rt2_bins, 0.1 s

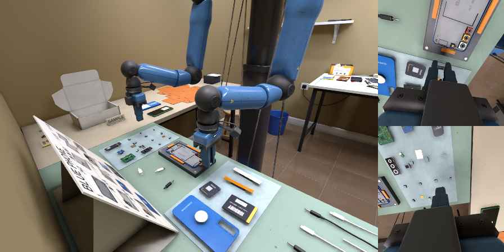R 451 -294 902, 0 0 -100, 0 -100 0, 0. L 444 117 855, 0 0 -100, -100 -10 0, 17. Base. Camera 834 442 1252, -61 -64 -46, -70 71 -6

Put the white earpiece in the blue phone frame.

0 128 128 128 128 128 128 255 130 117 127 128 129 123 224 128 128 128
